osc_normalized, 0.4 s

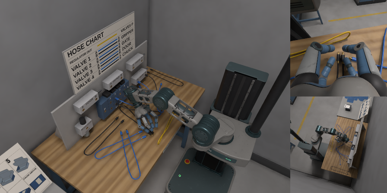R 200 -385 54, 18 73 -66, 58 -62 -53, 45, tips 0 -29 157, 28 0 158, 0 36 160, -29 0 157. Base. Camera 967 29 1146, -62 -38 -69, -53 85 1

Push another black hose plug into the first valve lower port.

[-0.020, -0.017, -0.001, 0.000, 0.000, 0.000, 0.53, 0.000, 0.000, 0.000, 0.000, 0.000, 0.000, 0.000, -0.031, -0.009, 0.000, 0.000, 0.000, 0.000, 0.000, 0.000]
